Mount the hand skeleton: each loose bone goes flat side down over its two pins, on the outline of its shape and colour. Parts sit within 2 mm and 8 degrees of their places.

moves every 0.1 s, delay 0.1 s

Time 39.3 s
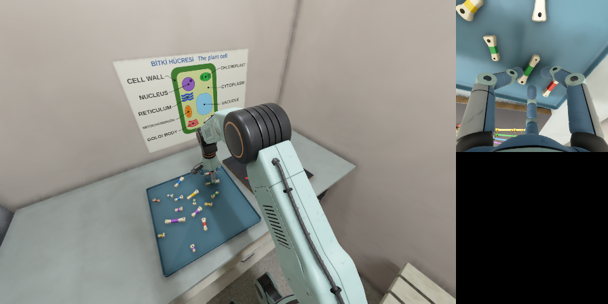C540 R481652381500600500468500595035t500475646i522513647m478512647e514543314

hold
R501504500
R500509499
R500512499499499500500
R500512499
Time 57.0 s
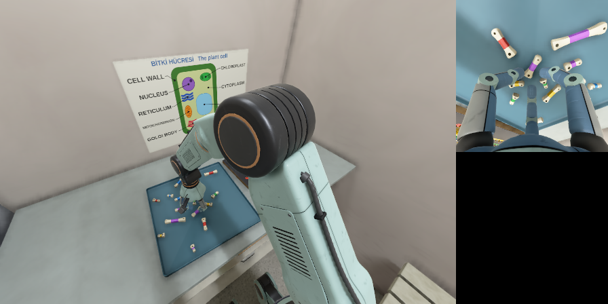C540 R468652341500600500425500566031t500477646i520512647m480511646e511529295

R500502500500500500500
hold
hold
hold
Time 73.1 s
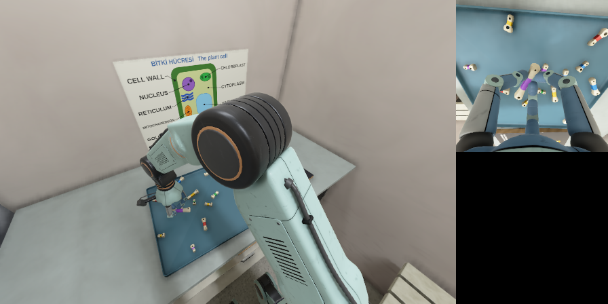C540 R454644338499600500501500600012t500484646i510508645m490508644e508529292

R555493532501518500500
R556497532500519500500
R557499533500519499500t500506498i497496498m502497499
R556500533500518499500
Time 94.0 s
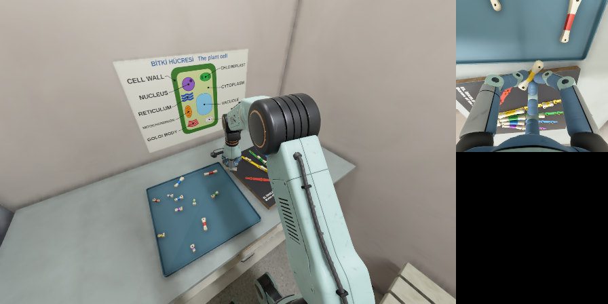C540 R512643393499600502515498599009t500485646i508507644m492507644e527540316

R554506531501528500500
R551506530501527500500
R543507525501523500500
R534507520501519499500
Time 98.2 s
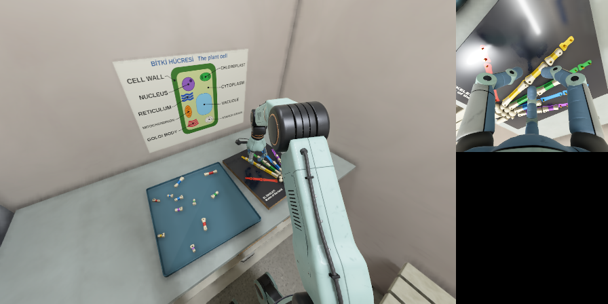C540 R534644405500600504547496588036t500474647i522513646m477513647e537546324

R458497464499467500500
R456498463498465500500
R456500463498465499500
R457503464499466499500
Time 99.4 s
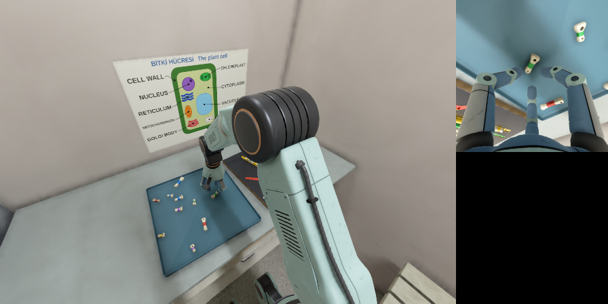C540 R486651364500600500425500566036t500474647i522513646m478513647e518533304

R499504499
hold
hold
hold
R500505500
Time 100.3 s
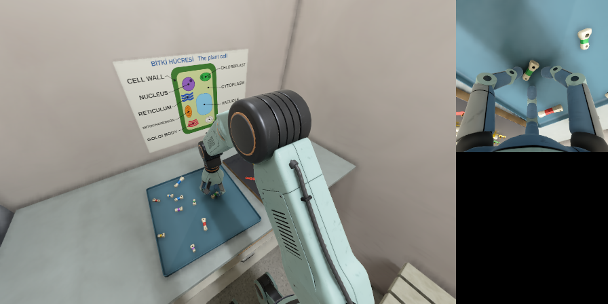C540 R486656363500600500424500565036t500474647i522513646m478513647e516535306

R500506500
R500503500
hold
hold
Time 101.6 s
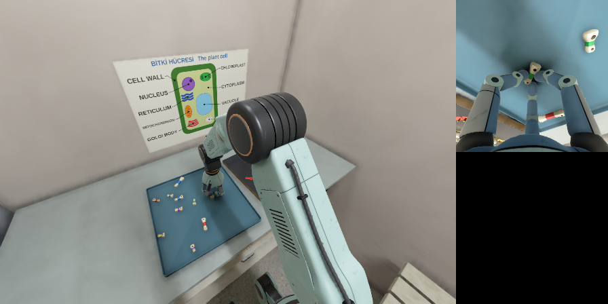C540 R486658363500600500424500565013t500485646i511507645m488508646e516536307

Ri500498500m504495498
Rt500505498i499498499m504494497
Rt500506498i498497499m505493497
R500499500
R500496500
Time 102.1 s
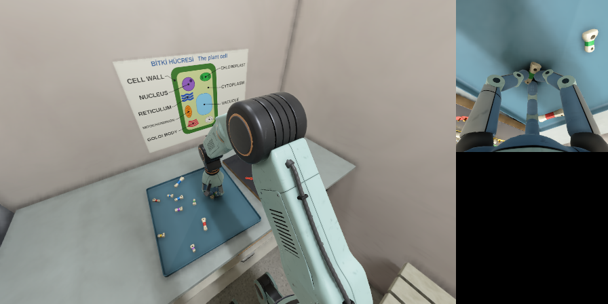C540 R486658363500600500424500565012t500485647i511506646m488508647e516536307

R500492500t500505498i500499500m503494498
R500488500i501499500m503495498
R500489500
Ri501499500
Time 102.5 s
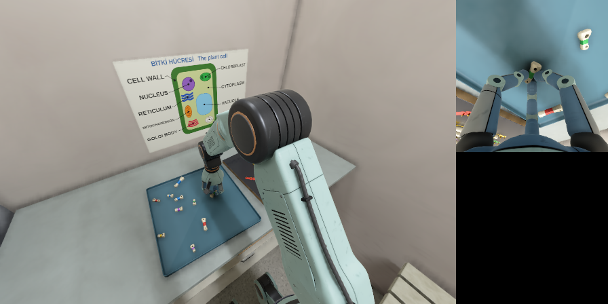C540 R486654363500600500424500565012t500485647i511507646m488507647e517534305

Rt500506497
hold
hold
R504488505500498500500
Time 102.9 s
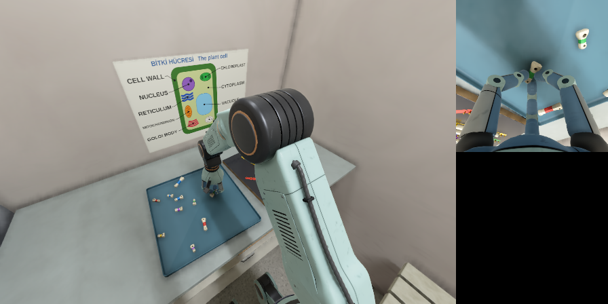C540 R486653363500600500424500565012t500486647i511507646m488507647e517534305

R509477512500494500500
R517477521500489500500
R524482530499484499500
R531488539499479499500
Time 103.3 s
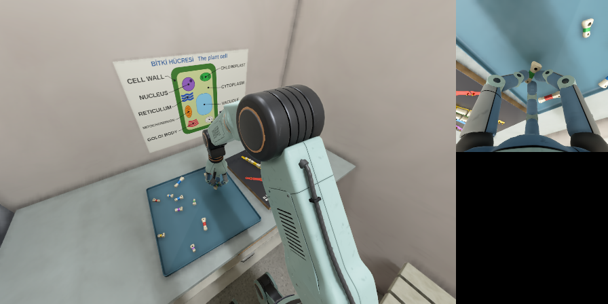C540 R491645370500600500416500555012t500486647i511507646m488507647e520532304

R535493544500476500500
R537497545500476500500i500498500m504495497
R537499545500476499500m505494497
R537501545501475499500
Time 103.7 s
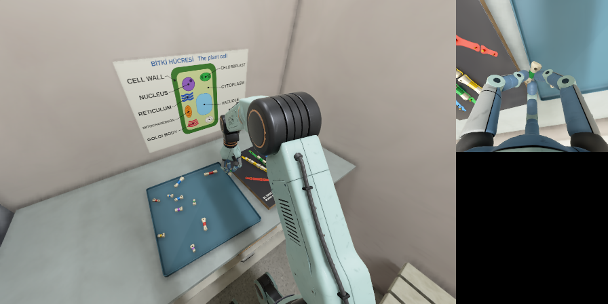C540 R508642391501600499402501518011t500486647i511507646m488507647e526540316

R537501545501474499500m504494497
R536502545500475499500i500498499
R536504545500475499500
R536506545501476499500
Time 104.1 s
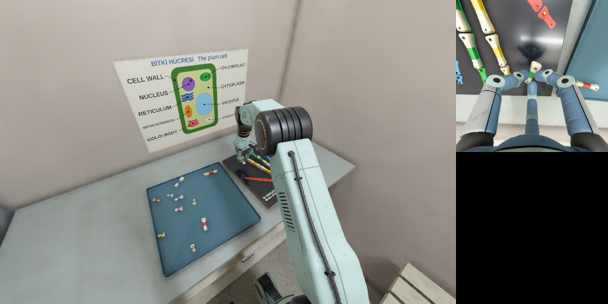C540 R525643411502600498402501479011t500485647i511506646m489507646e532554329

R533506542501477500500
R528507536501480500500
R522507528501485499500
R515507519501490499500
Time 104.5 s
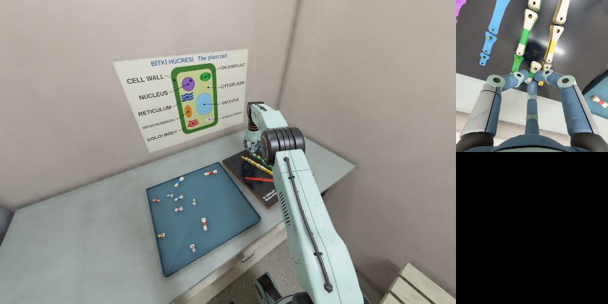C540 R536646425502600499411501454011t500485647i511506646m489507646e538570338

R509507512501494500500
R503505506501497500500m503495498
R501503502t500505498i500499500m502496498
hold
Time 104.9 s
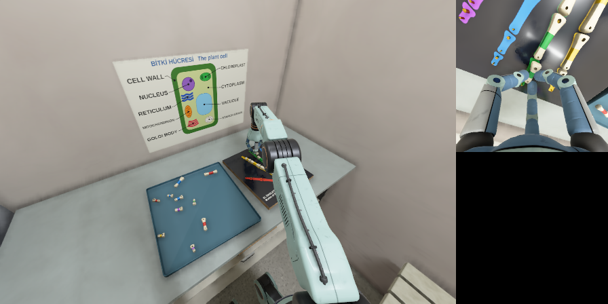C540 R540648429502600500415502447011t500485647i511506646m489507647e541583342

R500500500
hold
hold
R499502501500501499500
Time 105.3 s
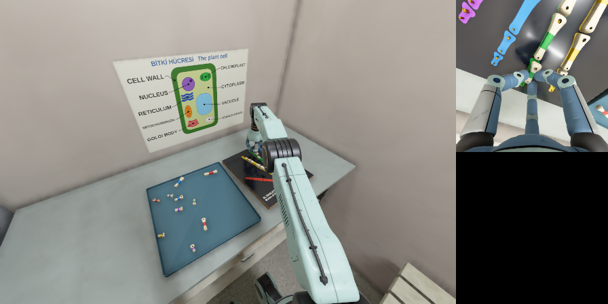C540 R540649429502600500415502447012t500485647i511507646m488507646e541582342

R499505502500501498500
R499507502
R500507501
R500506500
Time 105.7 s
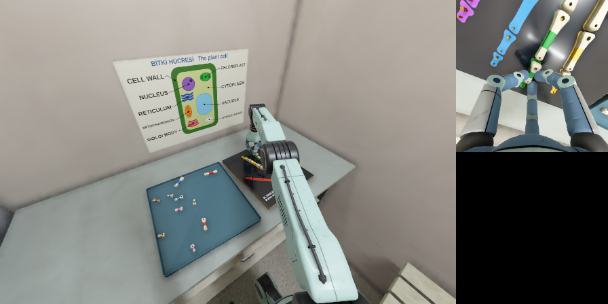C540 R540651430504600500415504447012t500485647i511507646m488507646e541585343

R500505500
R500505500
R500505500
hold
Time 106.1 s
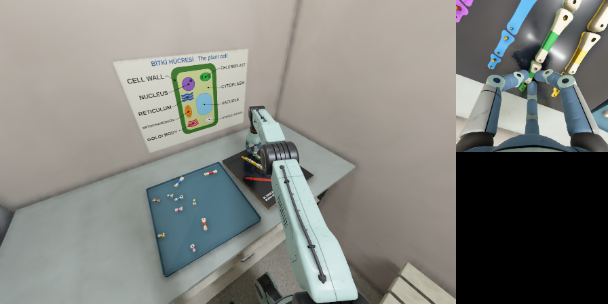C540 R540653430504600500415504447012t500485647i511507646m488507646e541586343

hold
Rt500504498m502497499
Rt500501500i500499500m501499500
R500500500t500499500i501501500m499501500
Rt500497500i503502500m497501500
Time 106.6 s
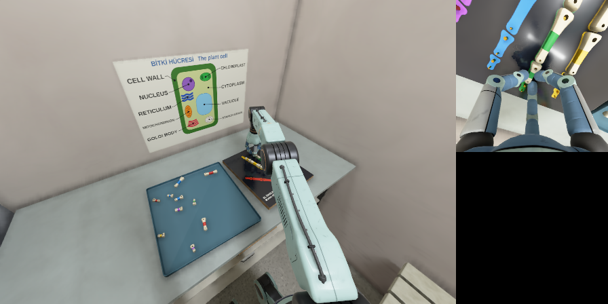C540 R540653430504600500415504447013t500484647i511507646m488508647e541586343

Rt500495500i505503500m495502500
Rt500488500i511506501m490505500
Rt500491500
Ri506503501m492504500
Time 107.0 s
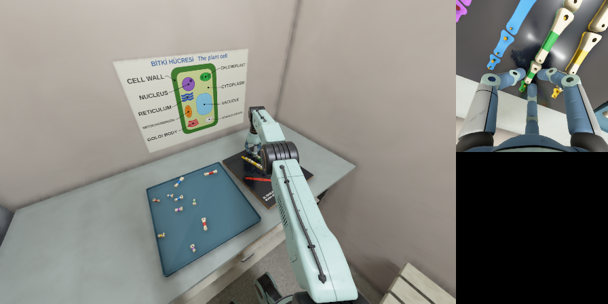C540 R540653430504600500415504447028t500476647i518511646m482511646e541586343

Rt500500499m494503500
Ri501500500
hold
hold
hold
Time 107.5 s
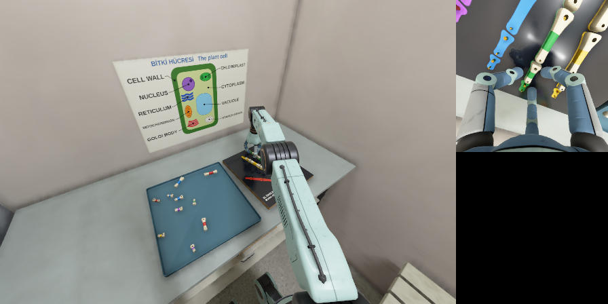C540 R540653430504600500415504447037t500475646i522513647m475514646e541586343

Rm500499500
R499500500m501499500
hold
R499499499m502499500
R500497499
R500494500
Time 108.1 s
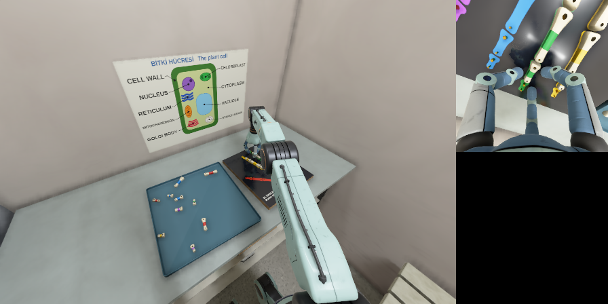C540 R540653430504600500415504447036t500474646i522513647m477513646e540585343

R500490500
R500487499
R497484495
R492482488500501500500
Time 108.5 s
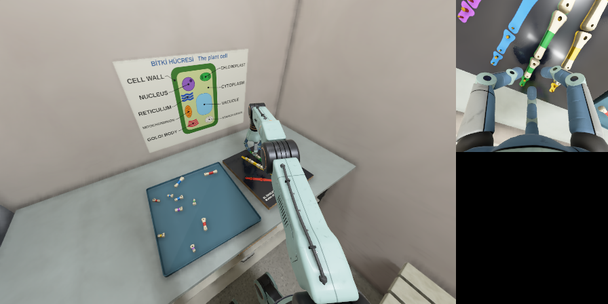C540 R539648429504600500415504447036t500474646i522513647m477513646e540584343

R484484475500502500500
R478488463500503501500
R473491453500503501500
R469495446500503501500
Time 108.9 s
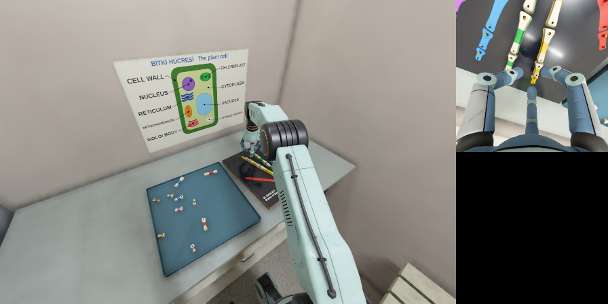C540 R530642414503600501413503451036t500474646i522513647m477513646e534555330

R468498444499504500500
R468500445498504500500
R467501444498504501500
R468501445499504501500
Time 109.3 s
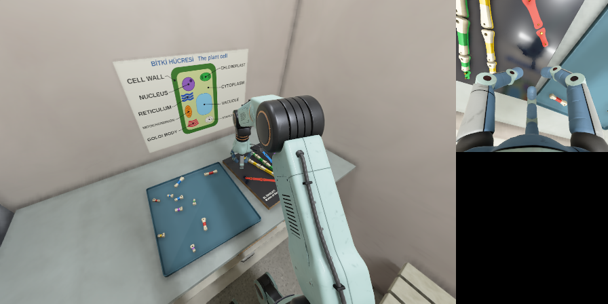C540 R515641390503600501410503456036t500474646i522513647m477513646e528537314

R468500446499503501500
R467500445499503501500
R468501446499504501500
R468501446499504501500
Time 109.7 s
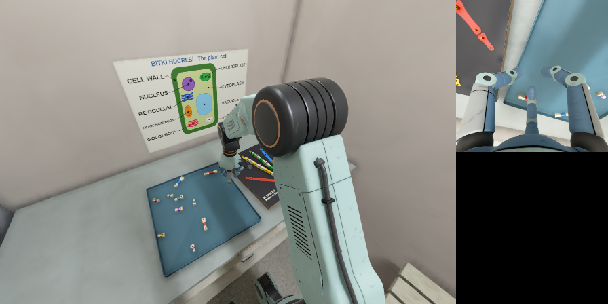C540 R501641366502600501408502461036t500474646i522513647m477513646e525527300

R468503446499504501500
R467507445499504501500
R468510447499503501500
R469511449499503501500
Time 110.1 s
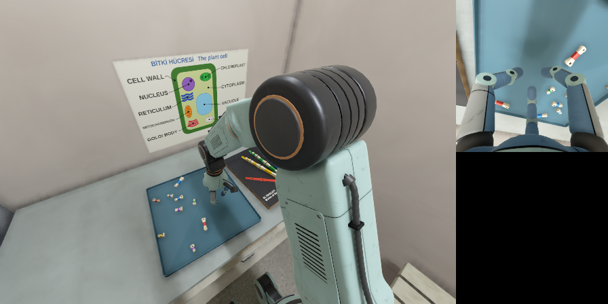C540 R488643345501600501406501466036t500474646i522513647m477513646e523523291

R474512457499503501500
R480514466499502500500
R486515477499502500500
R491514488499501501500
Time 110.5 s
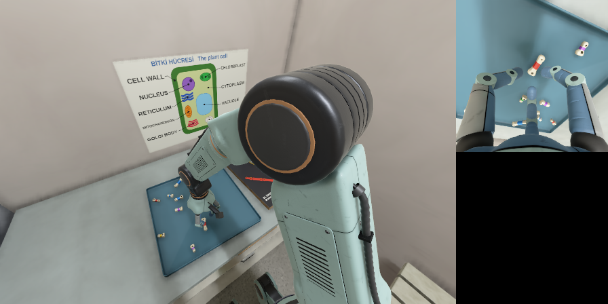C540 R478649328501600501405501469036t500474646i522513647m477513646e520522286

R496510494
R499504499
R500501500
hold
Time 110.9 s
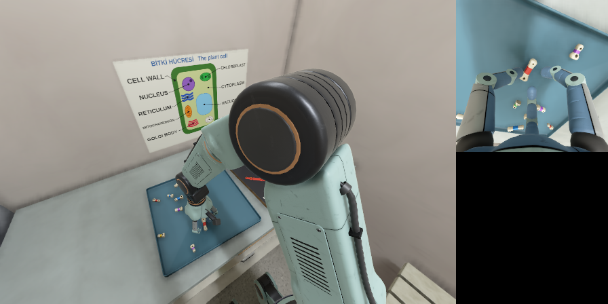C540 R476652325500600500405500470036t500474646i522513647m477513646e517523287

hold
R500504500
R500509499
R500511499
R500511500
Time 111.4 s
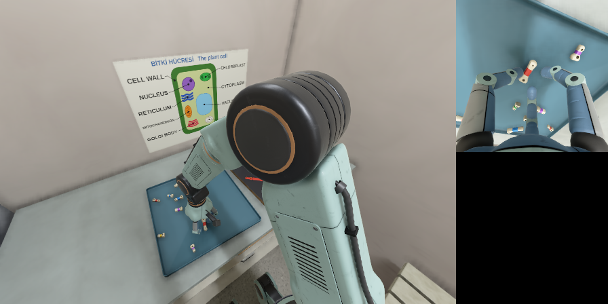C540 R476655325500600500405500470036t500474646i522513647m477513646e516524288

R500509500
R500506500
hold
hold
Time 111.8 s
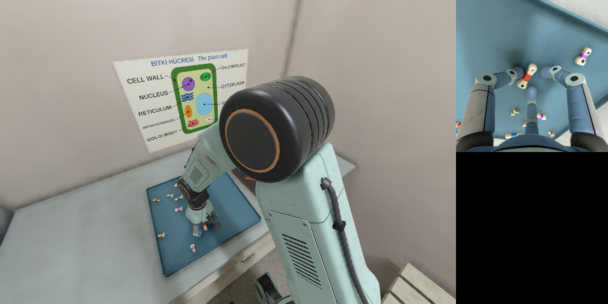C540 R476658325500600500405500470036t500474646i522513646m477513646e514525290

R500501500t500505500i495497500m505498500
Rt500511500i490494500m510495500
Rt500511500i490494500m510494500
Rt500501500i499499500m501499500
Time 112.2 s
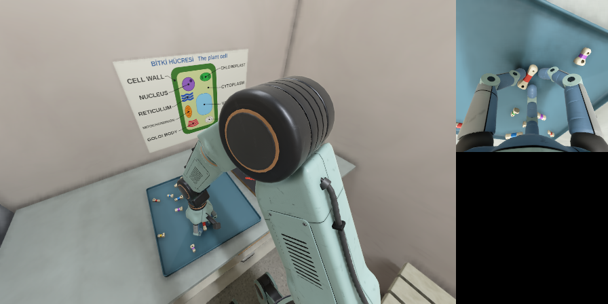C540 R476658325500600500405500470023t500482646i517510647m483510647e514525290

Rt500502498i496497497m504497497
Rt500504497i495497496m505497496
Rt500505498i494496497
Rm504497499
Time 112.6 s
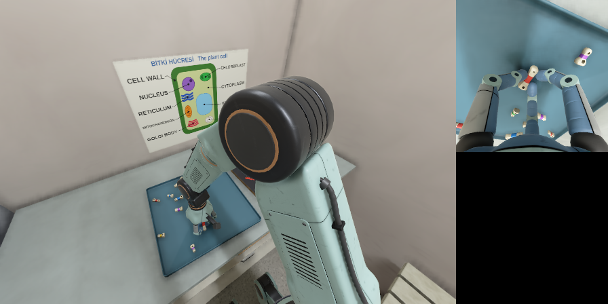C540 R476658325500600500405500470014t500483645i512508644m488508644e514526290

hold
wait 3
R500500500
R500497500
R500493500
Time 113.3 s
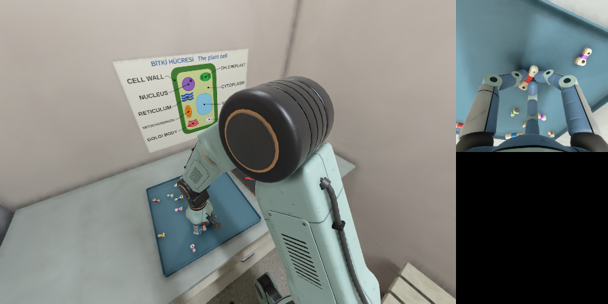C540 R476658325500600500405500470012t500483646i511507644m490507644e514525290

R500490500
R500489500
R500492500
hold
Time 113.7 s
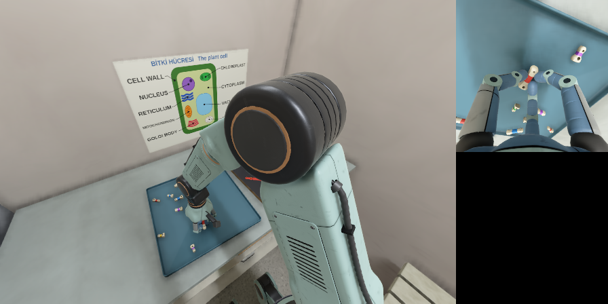C540 R476654325500600500405500470012t500483646i510507644m490507644e516524288

R500500500
hold
R501498501500501500500
R505488504500505500500
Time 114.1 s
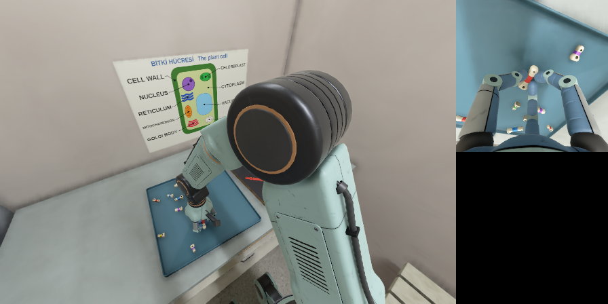C540 R476653325500600500404500471012t500483646i510507644m490507644e517523287

R510478510500509500500
R519477519500517500500
R529482527499526500500
R536488534499533500500
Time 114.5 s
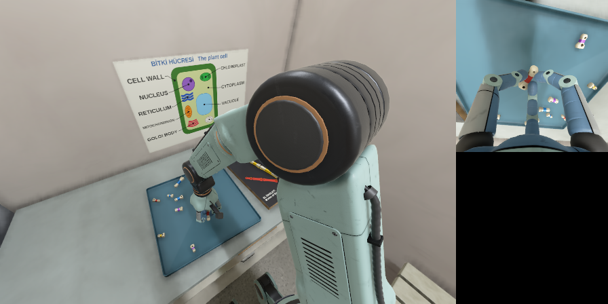C540 R484644333500600500400500496012t500483646i510507644m490507644e523520285

R540493538500537500500
R542497540500538499500
R542500540500539499500
R542501540501539500500
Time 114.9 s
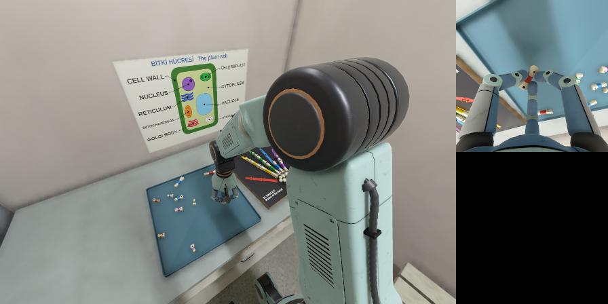C540 R503642350499600499414500551012t500483646i510507644m490507644e528521291

R542500540501538500500
R542502540500538499500
R542504540500539499500
R540505539501538499500
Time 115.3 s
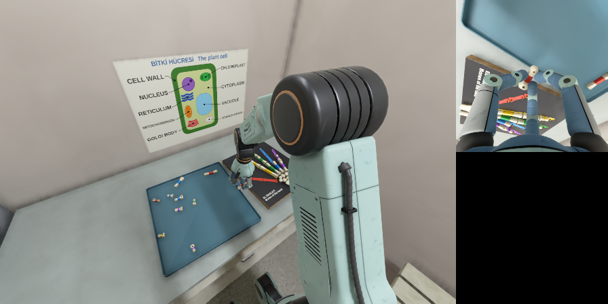C540 R521643367499600499457500591012t500483646i510507644m490507644e532526300

R539505537501535499500
R533506532501530500500
R526507525501524500500
R516508516501515499500
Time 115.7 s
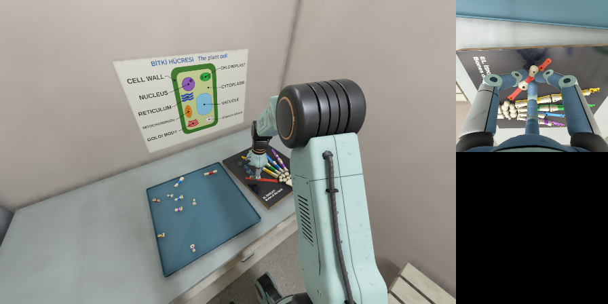C540 R536646381499600500503500600012t500483646i510507644m490507644e536532310

R509507510501509499500
R504505504501505500500
R501503501
R500502500
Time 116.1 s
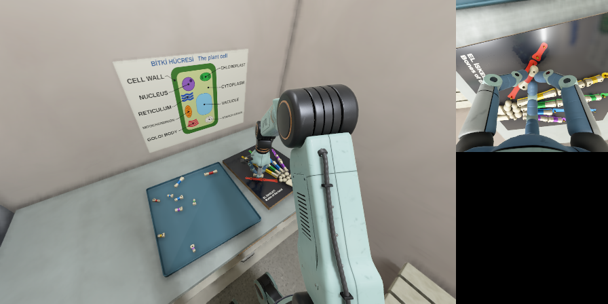C540 R539648384499600501512499599012t500483646i510507644m490507644e537534313

hold
hold
R499503499
R499505498501499501500
R499506499
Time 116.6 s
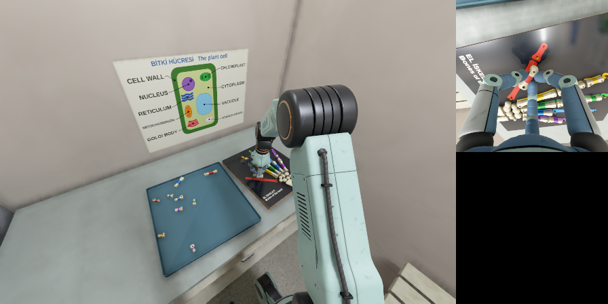C540 R538649384499600501512499599012t500483646i510507644m490507644e537534313

R500506500
R500507500
R500506500
R500505500
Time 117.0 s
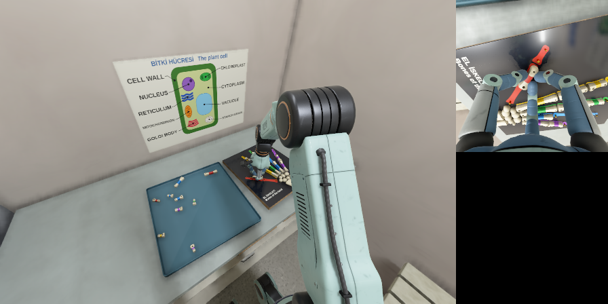C540 R538652384499600502511498599012t500483646i510507644m490507644e537535314

R500505500
Rt500505498
hold
hold
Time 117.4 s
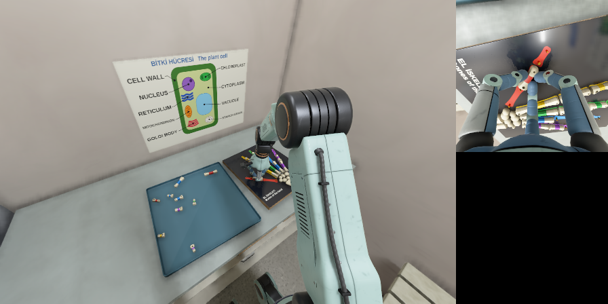C540 R538654384499600502511498599011t500484646i510507644m490507644e537536315

Rt500503499i500498500m500499500
Rt500498500i504501501m495502501
Rt500493501i510504502m490504502
Rt500492501i511505502m489505502
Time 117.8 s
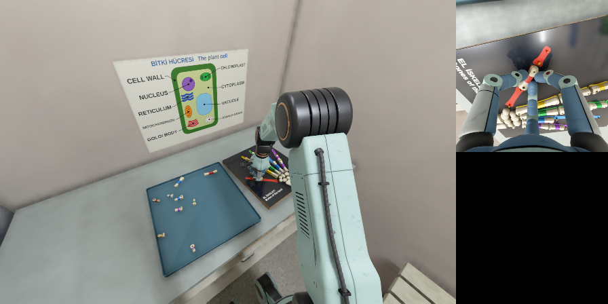C540 R538653384499600502511498599013t500483646i511508644m490507644e537536315

Ri510504502m491504502
Rt500495501i505502501
Ri502501500m498501500
Rt500497500
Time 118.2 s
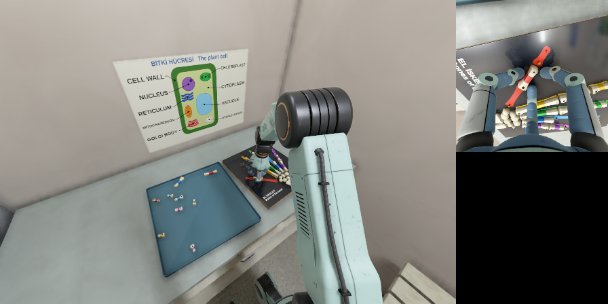C540 R538653384499600502511498599035t500475646i522513646m478513646e537536315

Rt500497500
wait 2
R500500501
hold
R501500501t500500501
R501498501
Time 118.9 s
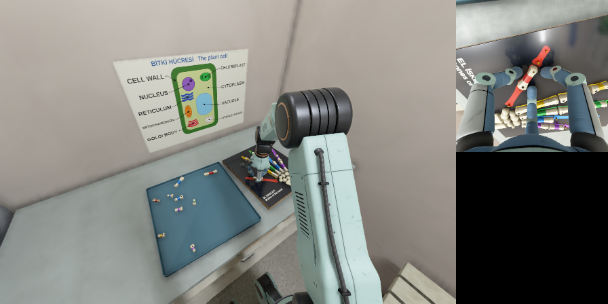C540 R538653384499600502511498599036t500473647i522513646m478513646e537536315

R500496501t500501500
R500492501t500502499
R500488500
R497485499500499500500t500501500
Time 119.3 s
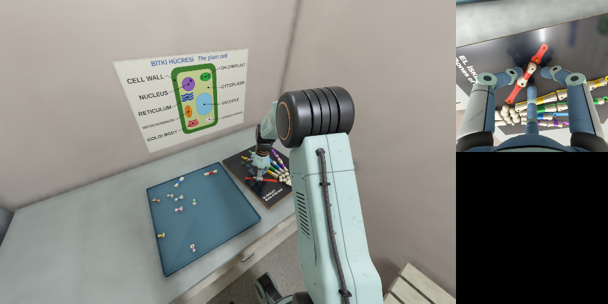C540 R539650384499600502511498599035t500475646i522513646m478513646e538535313

R491484499500497500500
R479486499500493500500
R466488498500488500500
R454491497499484500500
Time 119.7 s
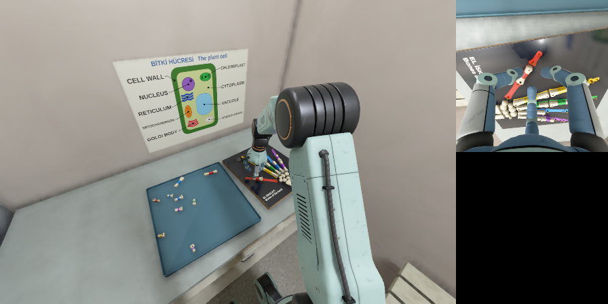C540 R529644384498600502500498600035t500475647i522513646m478513646e534532310

R447494496499481500500
R442497496500479500500
R442499496500479500500
R442500496499479500500
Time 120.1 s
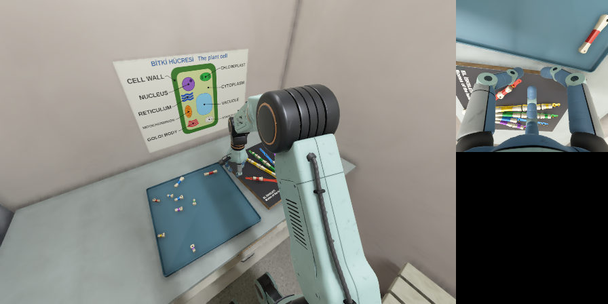C540 R505642382499600501470499595035t500475647i522513646m478513646e526534310

R441500496499479500500
R442500496500479500500
R441500496500478500500
R441502496500479500500
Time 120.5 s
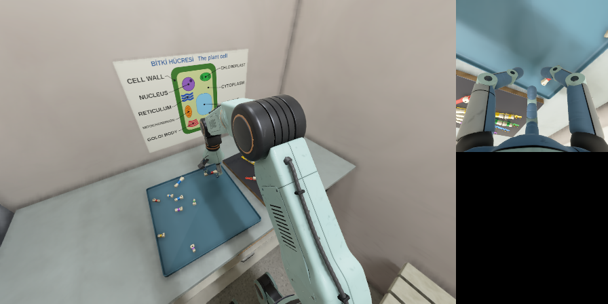C540 R479642381500600500441500581035t500475647i522513646m478513646e515540311

R441505497500479500500
R442508496500479501500
R443510496500480501500
R449511497500482500500
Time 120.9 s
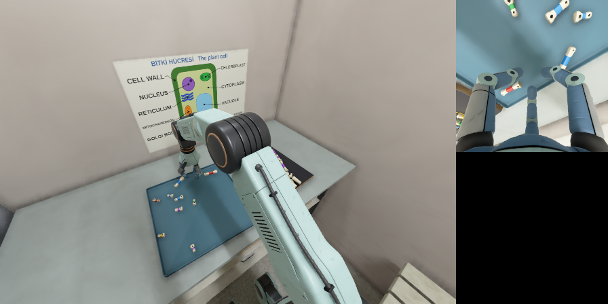C540 R457644379500600499421500561035t500475647i522513646m478513646e505548313

R458512497501485500500
R470513498501489501500
R481514499500493501500
R490511500500496500500
